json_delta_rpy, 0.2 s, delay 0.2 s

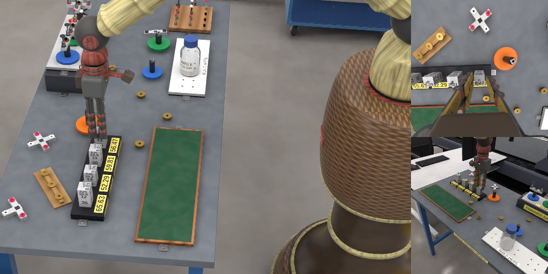R 785 60 83, 0 1 -100, -3 -100 -1, 34. Camera 529 1379 1231, -1 -75 -66, -100 -3 4

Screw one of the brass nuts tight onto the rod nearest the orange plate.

{"arm": {"position": {"x": 0.9, "y": -18.3, "z": 18.0}, "rotation": {"roll": -0.3, "pitch": -0.3, "yaw": -0.5}, "grip": 0.23}}
